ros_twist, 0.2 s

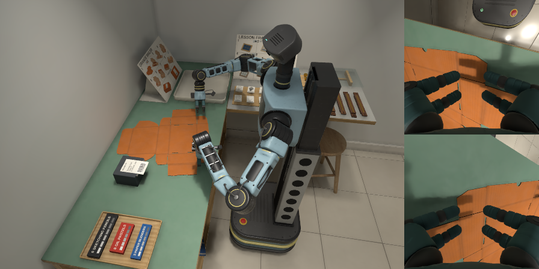R 448 -227 38, -8 42 -91, -17 89 42, 33, tips 19 -24 109, 19 24 109, -19 24 109, -19 -24 109. L 382 109 38, 8 -42 -90, -17 89 -43, 33, tips 19 25 109, 19 -24 109, -19 -24 109, -19 24 109. Base. Camera 212 992 1027, 14 -72 -68, -99 -16 -3

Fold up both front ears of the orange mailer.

right_twist: {linear: {x: -0.001, y: 0.003, z: -0.050}, angular: {x: 0.00, y: 0.00, z: 0.00}}
right_gripper: {position: 0.033}
right_thumb: {thumb_x: 0.000, thumb_y: 0.000, thumb_z: 0.000}
right_index: {index_x: 0.000, index_y: 0.000, index_z: 0.000}
right_middle: {middle_x: 0.000, middle_y: 0.000, middle_z: 0.000}
right_ring: {ring_x: 0.000, ring_y: 0.000, ring_z: 0.000}
left_twist: {linear: {x: 0.001, y: 0.005, z: -0.050}, angular: {x: 0.00, y: 0.00, z: 0.00}}
left_gripper: {position: 0.033}
left_thumb: {thumb_x: 0.000, thumb_y: 0.000, thumb_z: 0.000}
left_index: {index_x: 0.000, index_y: 0.000, index_z: 0.000}
left_middle: {middle_x: 0.000, middle_y: 0.000, middle_z: 0.000}
left_ring: {ring_x: 0.000, ring_y: 0.000, ring_z: 0.000}
cmd_vel: {linear: {x: 0.000, y: 0.000}, angular: {z: 0.00}}
